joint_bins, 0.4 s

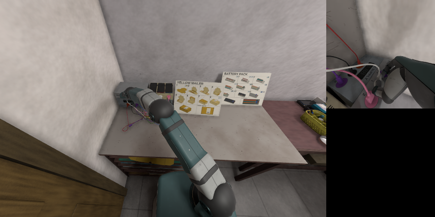R joints -39 58 58 10 -66, 707 492 149, 73 -12 -67, 7 99 -10, 4, tips 20 33 106, 18 60 108, 7 45 62. Torso joints 625. Base. Camera 18 176 757, 68 3 -74, 4 -100 0

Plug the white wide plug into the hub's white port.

129 129 126 129 128 0 128 128 128 128 128 128 128 128 128 128 128 128 128
